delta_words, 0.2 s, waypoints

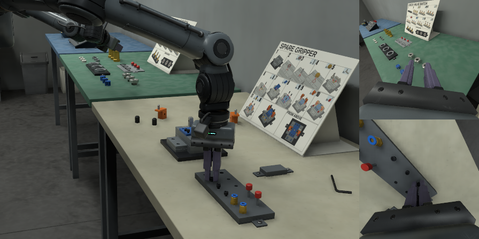R 82 424 998, 0 100 0, -98 0 18, 8. L -266 264 1989, 30 38 87, 85 32 -43, 29. Base. Camera 455, 0 28 96, 100 -2 0

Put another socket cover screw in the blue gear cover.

R up 20 tipaway 0 close 8 L right 0
